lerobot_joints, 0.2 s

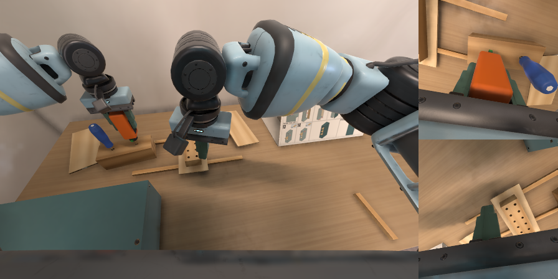R joints 126 12 -81 105 98 -98 105, 407 16 202, 0 0 -100, 17 99 0, 0. L joints 126 49 -88 96 93 -95 60, 542 277 169, 0 1 -100, -21 98 1, 42. Torso joints 356. Base. Head 0 50. Camera 209 0 493, 64 0 -77, 0 -100 0
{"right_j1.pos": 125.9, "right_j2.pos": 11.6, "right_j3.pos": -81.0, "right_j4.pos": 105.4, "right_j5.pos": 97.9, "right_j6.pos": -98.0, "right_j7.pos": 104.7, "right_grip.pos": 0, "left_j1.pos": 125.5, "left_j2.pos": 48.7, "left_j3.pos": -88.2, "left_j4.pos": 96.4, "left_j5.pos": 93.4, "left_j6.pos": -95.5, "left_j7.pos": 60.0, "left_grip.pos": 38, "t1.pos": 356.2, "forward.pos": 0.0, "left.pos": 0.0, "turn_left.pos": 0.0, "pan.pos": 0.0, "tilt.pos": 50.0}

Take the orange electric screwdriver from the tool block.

{"right_j1.pos": 125.9, "right_j2.pos": 11.6, "right_j3.pos": -81.0, "right_j4.pos": 105.5, "right_j5.pos": 97.9, "right_j6.pos": -97.9, "right_j7.pos": 104.7, "right_grip.pos": 0, "left_j1.pos": 127.5, "left_j2.pos": 48.4, "left_j3.pos": -86.7, "left_j4.pos": 95.5, "left_j5.pos": 95.1, "left_j6.pos": -98.0, "left_j7.pos": 59.7, "left_grip.pos": 29, "t1.pos": 356.4, "forward.pos": 0.0, "left.pos": 0.0, "turn_left.pos": 0.0, "pan.pos": 0.1, "tilt.pos": 50.0}
